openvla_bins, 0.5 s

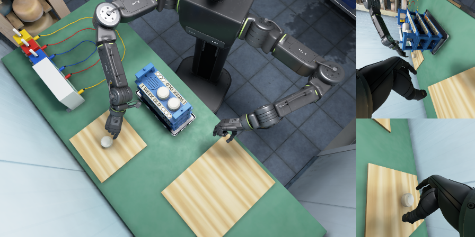R -276 46 1028, -32 24 92, -11 95 -29, 48, tips 12 -2 104, 12 80 105, 5 37 62, -8 34 55, -18 32 50. L 174 75 932, -29 76 58, 89 43 -12, 30, tips 13 -10 104, 13 -68 106, 5 -37 62, -8 -34 56, -18 -32 50. Base. Camera 1123, 1 -27 -96

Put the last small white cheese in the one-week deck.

93 159 151 132 108 109 151 128 128 128 128 128 128 128 128 128 128 128 128 128 128 128 128 128 128 128 128 128 96 128 128 128 128 128 128 128 128 128 128 128 128 128 128 128 128 128 128
